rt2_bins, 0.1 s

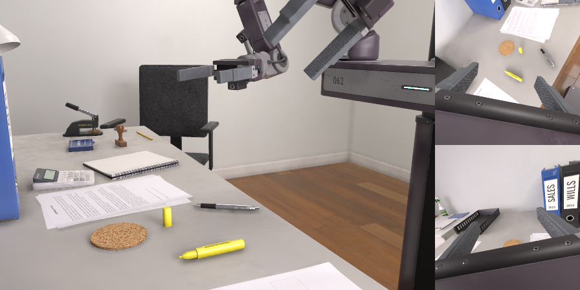R 448 -210 272, 92 39 -7, 39 -92 -1, 110. L 421 97 322, 55 -41 -73, -84 -34 -43, 110. Camera 778 608 329, -40 -89 -23, -91 41 0

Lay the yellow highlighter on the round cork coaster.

0 128 129 121 128 128 128 0 128 128 120 128 128 128 0
